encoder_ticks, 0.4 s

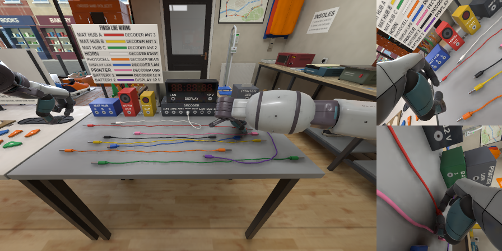R joints 130 42 -102 101 38 -103 59, 828 -313 6, -9 -66 -74, 97 -24 9, 0, tips 24 45 133, 28 73 135, 9 54 86. L joints 148 83 -98 117 63 -74 33, 699 496 150, 10 26 -96, -100 1 -10, 5, tips 24 -40 133, 26 -77 135, 9 -54 93. Torso joints 277. Base. Head 0 33. Camera 267 0 396, 84 0 -55, 0 -100 0
3527,2528,885,3203,2476,881,2718,0,24,45,133,28,73,135,9,54,86,3738,2988,934,3385,2767,1211,2418,5,24,-40,133,26,-77,135,9,-54,93,277,0,0,2048,2048,2424

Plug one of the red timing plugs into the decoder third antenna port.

3532,2530,890,3206,2482,877,2710,0,26,57,127,30,60,129,9,54,80,3738,2988,934,3385,2768,1211,2418,6,24,-39,133,27,-77,136,9,-54,93,277,0,0,2048,2048,2424
